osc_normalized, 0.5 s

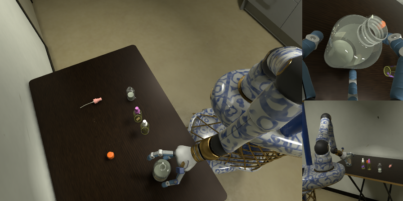R 351 410 75, 68 40 -61, 53 -85 3, 110, tips 0 -66 147, 53 31 147, -53 31 147. Camera 348 560 859, 14 -46 -88, -95 -32 1

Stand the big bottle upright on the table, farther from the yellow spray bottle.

[-0.196, -0.132, 0.270, -0.003, -0.005, 0.002, -0.74, 0.000, 0.002, 0.001, 0.015, 0.010, 0.000, -0.016, 0.008, 0.000]
